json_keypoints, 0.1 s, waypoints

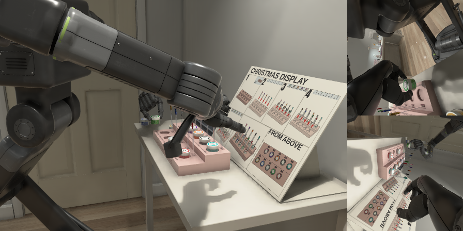R 533 -216 177, 71 50 -50, -57 82 1, 25, tips 15 19 125, 15 74 126, 6 44 74, -10 41 66, -21 39 60. L 287 155 87, 35 -38 -86, 74 67 0, 17, tips 15 -25 124, 15 -68 125, 7 -45 63, -10 -41 57, -22 -41 51. Base. Camera 488 -840 367, -13 96 -26, 99 13 0
{"right": {"points": [447.9, -275.3, 236.8, 545.9, -233.9, 176.9, 520.3, -197.1, 177.1], "thumb": [14.8, 19.1, 124.6], "index": [15.0, 74.4, 125.6], "middle": [6.3, 43.6, 73.8], "ring": [-9.6, 40.6, 66.3], "little": [-21.2, 38.6, 59.6]}, "left": {"points": [245.8, 201.5, 190.2, 300.9, 167.7, 87.4, 273.6, 143.2, 87.5], "thumb": [15.0, -24.9, 124.1], "index": [15.5, -68.4, 125.1], "middle": [6.6, -44.6, 62.9], "ring": [-10.3, -41.4, 56.9], "little": [-21.5, -41.0, 51.4]}, "base": [0.0, 0.0, 0.000]}

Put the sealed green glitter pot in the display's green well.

{"right": {"points": [448.0, -275.5, 236.7, 546.0, -234.1, 176.9, 520.5, -197.5, 177.1], "thumb": [14.9, 19.2, 124.6], "middle": [6.3, 43.7, 73.1], "ring": [-9.6, 40.6, 66.5], "little": [-20.6, 38.6, 57.8]}, "left": {"points": [262.1, 127.3, 198.5, 320.7, 101.6, 96.5, 309.0, 83.9, 96.5], "thumb": [16.0, -37.5, 121.2], "index": [16.3, -57.1, 122.2], "middle": [6.6, -44.6, 62.7], "ring": [-9.7, -41.0, 57.1], "little": [-20.7, -40.1, 52.0]}, "base": [0.1, -0.2, 0.000]}
